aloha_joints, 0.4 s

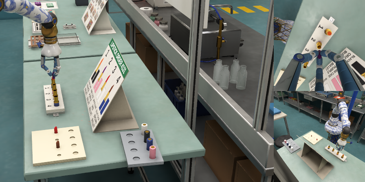R joints -36 40 8 82 -6 58 42, 465 354 130, 0 0 -100, 100 5 0, 8, tips 0 -11 147, 10 6 147, -11 7 147. Torso joints 587. Base. Camera 418 -1474 883, 22 88 -43, 97 -24 0
[-0.621, 0.704, 0.146, 1.428, -0.107, 1.021, 0.736, 0.05, 0.000, -0.011, 0.147, 0.010, 0.006, 0.147, -0.011, 0.007, 0.147, 0.587, 0.000, 0.000, 0.000]

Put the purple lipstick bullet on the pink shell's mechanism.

[-0.623, 0.743, 0.140, 1.456, -0.112, 0.954, 0.739, 0.00, 0.000, -0.006, 0.144, 0.005, 0.003, 0.145, -0.005, 0.002, 0.143, 0.587, 0.000, 0.000, 0.000]
